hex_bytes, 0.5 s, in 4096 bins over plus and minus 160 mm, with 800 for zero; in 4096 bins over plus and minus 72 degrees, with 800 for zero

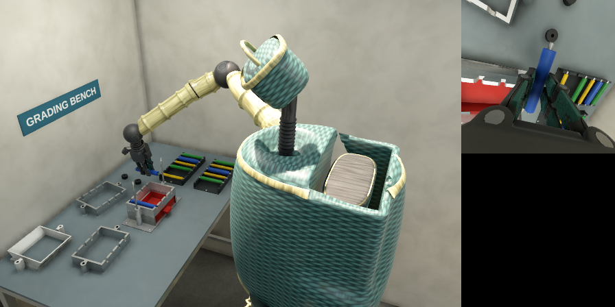R -409 957 1520, 10 97 24, 37 -26 89, 21. Base. Camera 1084, 0 50 87, 100 1 0

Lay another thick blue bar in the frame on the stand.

4755757627267FA7FCDB7800800800
